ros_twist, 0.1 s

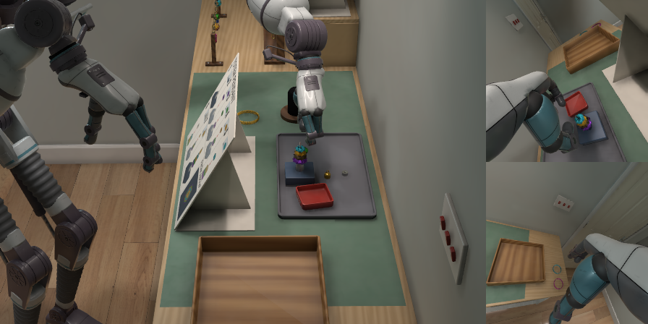R 729 -329 419, 0 0 -100, 100 0 0, 119, tips 21 -14 152, 30 130 154, 6 130 155. L 799 272 131, 1 1 -100, -66 75 0, 23, tips 24 -28 133, 25 -89 136, 9 -54 93. Base. Camera 1518 -1173 1150, -44 70 -56, 85 52 -2

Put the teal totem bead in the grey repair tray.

right_twist: {linear: {x: 0.000, y: 0.000, z: 0.000}, angular: {x: 0.00, y: 0.00, z: 0.00}}
right_gripper: {position: 0.119}
right_thumb: {thumb_x: 0.000, thumb_y: 0.000, thumb_z: 0.000}
right_index: {index_x: 0.000, index_y: 0.000, index_z: 0.000}
right_middle: {middle_x: 0.000, middle_y: 0.000, middle_z: 0.000}
left_twist: {linear: {x: -0.005, y: -0.002, z: -0.012}, angular: {x: 0.00, y: 0.00, z: 0.00}}
left_gripper: {position: 0.024}
left_thumb: {thumb_x: 0.000, thumb_y: 0.000, thumb_z: 0.000}
left_index: {index_x: 0.000, index_y: 0.000, index_z: 0.000}
left_middle: {middle_x: 0.000, middle_y: 0.000, middle_z: 0.000}
cmd_vel: {linear: {x: 0.000, y: 0.000}, angular: {z: 0.00}}
